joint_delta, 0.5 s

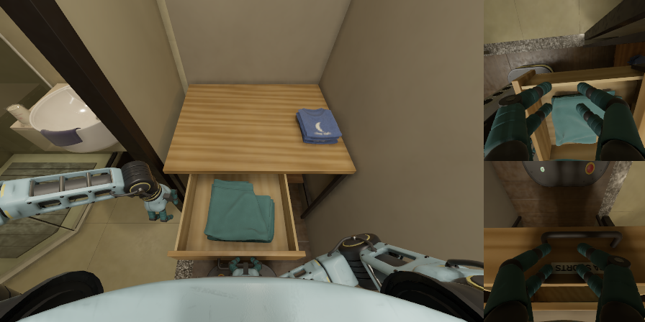R joints 23 16 -115 104 -12 -92 24, 171 -11 100, 49 0 -87, 1 100 0, 37, tips 18 -26 131, 19 26 131, -19 26 131, -19 -27 131. L joints 71 71 -107 123 -116 65 54, 339 266 222, 0 0 -100, 99 -10 0, 36, tips 18 26 131, 19 -26 131, -19 -27 131, -19 27 131. Torso joints 781. Base. Head 0 55. Camera 123 2 828, 57 0 -82, 0 -100 0

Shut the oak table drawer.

R532505526479507529482501t500500500i500500500m500499501r500501500 L500499500499501500499499t500500500i500500500m500500500r500500499 B500500500
